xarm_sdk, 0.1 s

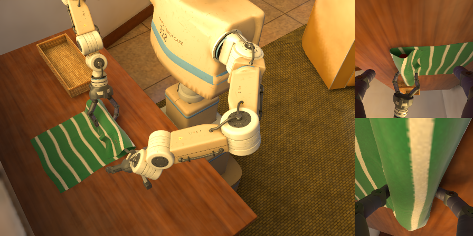R 405 -23 32, 21 42 -88, -97 -2 -24, 58, tips 0 -39 146, 0 36 146. L 439 237 126, 0 -65 -76, 100 0 0, 119, tips 0 68 146, 0 -67 147. Base. Camera 627 798 1059, -35 -51 -78, -83 56 0
right.set_servo_cartesian([405.4, -22.7, 32.1, -164.6, 24.0, -82.6])
right.set_gripper_position(394)
right.move_thumb(0.0, -39.4, 146.1)
right.move_index(0.0, 35.6, 146.5)
left.set_servo_cartesian([439.0, 237.2, 125.8, 179.8, 40.4, 90.0])
left.set_gripper_position(803)
left.move_thumb(0.0, 68.3, 145.9)
left.move_index(0.0, -67.4, 146.8)
base.move(0.0, 0.0, 0.0)

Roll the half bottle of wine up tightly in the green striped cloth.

right.set_servo_cartesian([405.3, -23.4, 30.8, -164.7, 24.0, -82.6])
right.set_gripper_position(288)
right.move_thumb(0.0, -13.1, 139.2)
right.move_index(0.0, -2.6, 132.8)
left.set_servo_cartesian([439.1, 237.0, 125.8, 179.8, 40.4, 90.0])
left.set_gripper_position(807)
left.move_thumb(0.0, 68.1, 145.9)
left.move_index(0.0, -68.0, 147.1)
